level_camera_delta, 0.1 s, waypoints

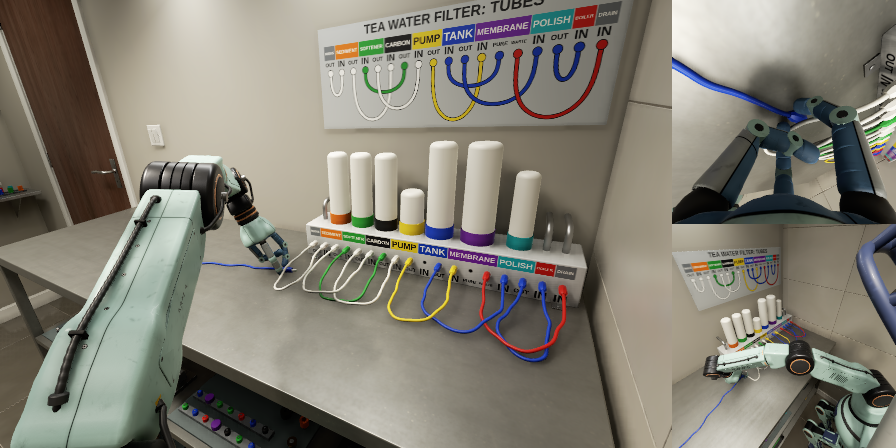R -182 417 799, 40 91 -6, 90 -41 -15, 31, tips 0 29 102, 18 10 146, -19 10 147. Base. Camera 430, -2 35 94, 100 6 0

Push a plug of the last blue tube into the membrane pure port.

R499500500500500500497t500499500i495498501m505498500 B500500500
